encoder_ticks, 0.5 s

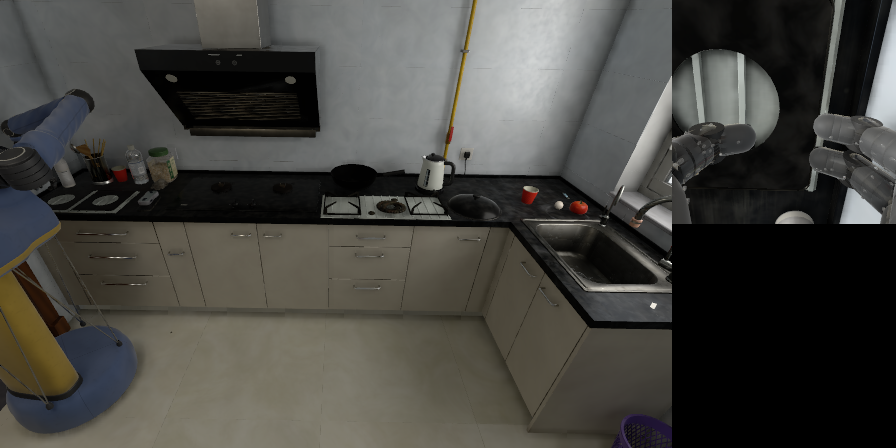R joints 105 -12 -107 92 -68 13 100, 591 343 900, 1 3 -100, -10 99 3, 45, tips 0 -35 163, 15 33 161, -15 33 161. Torso joints 662. Base. Camera -945 -1507 1754, 85 9 -53, 11 -99 1
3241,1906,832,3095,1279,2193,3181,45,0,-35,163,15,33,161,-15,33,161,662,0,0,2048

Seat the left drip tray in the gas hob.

3240,1908,832,3098,1280,2191,3181,50,0,-37,160,15,36,161,-15,36,161,662,0,0,2048
